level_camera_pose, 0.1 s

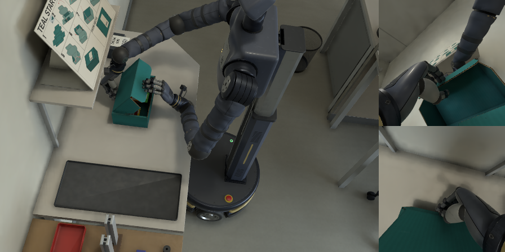R -205 1459 1091, 32 85 -43, -86 45 25, 0, tips 14 48 121, 24 49 125, 3 49 125, -12 51 121, -27 52 109. L -60 1360 1091, -99 0 10, 0 100 0, 26, tips 15 -25 124, 21 -66 125, 6 -66 124, -13 -66 121, -28 -65 110. Base. Camera 1531, 8 83 55, 99 -10 0
R449865523532585457414545525000t500500500i500500500m500500500r500500500l500500500 L485840523401500510500600500026t500500500i500500500m500500500r500500500l500500500 B500500500

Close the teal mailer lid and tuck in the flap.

R449865523532584457414545525000t500494501i498501500m500501500r500499500 L485843523401510510510599499039t500501500i500489498m498490500r500496500l500493499
